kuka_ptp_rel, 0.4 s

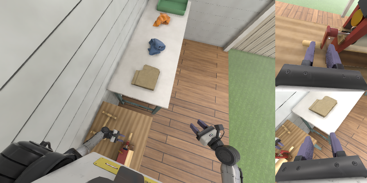R joints -27 38 9 127 72 -48 140, 357 -294 491, 60 61 -53, 71 -70 0, 44. L joints -20 11 -14 55 94 -64 37, 96 123 118, 3 -91 -42, -100 -3 0, 30. Torso joints 718. Base. Camera 212 19 1101, 34 13 -93, 35 -94 0

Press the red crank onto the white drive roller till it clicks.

R: PTP_REL {A1 -0.04, A2 0.04, A3 0.06, A4 -0.03, A5 0.08, A6 0.01, A7 -0.06}
L: PTP_REL {A1 -6.12, A2 8.12, A3 0.80, A4 21.62, A5 -4.01, A6 1.64, A7 17.16}
